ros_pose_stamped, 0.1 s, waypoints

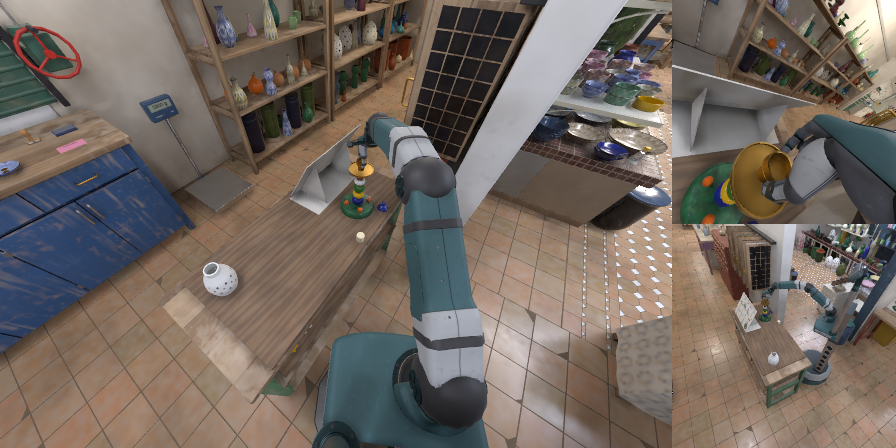R 789 168 290, 0 0 -100, 98 20 0, 29, tips 15 16 125, 16 77 126, 6 44 70. Base. Head 7 52. Camera 15 182 847, 61 7 -79, 12 -99 0
pose: {position: {x: 0.7887, y: 0.1684, z: 0.2902}, orientation: {x: 0.631, y: 0.776, z: 0.001, w: 0.000}}
gripper: {position: 0.0292}
thumb: {thumb_x: 0.0152, thumb_y: 0.0164, thumb_z: 0.1245}
index: {index_x: 0.0159, index_y: 0.0768, index_z: 0.1257}
middle: {middle_x: 0.0062, middle_y: 0.0445, middle_z: 0.0698}
base: {forward: 0.0000, left: 0.0000, turn_left: 0.000}
head: {pan: 0.119, tilt: 0.903}

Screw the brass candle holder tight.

pose: {position: {x: 0.7889, y: 0.1681, z: 0.2904}, orientation: {x: 0.631, y: 0.776, z: 0.000, w: -0.001}}
gripper: {position: 0.0160}
thumb: {thumb_x: -0.0069, thumb_y: 0.0262, thumb_z: 0.1247}
index: {index_x: 0.0365, index_y: 0.0674, index_z: 0.1258}
middle: {middle_x: 0.0062, middle_y: 0.0445, middle_z: 0.0691}
head: {pan: 0.109, tilt: 0.902}
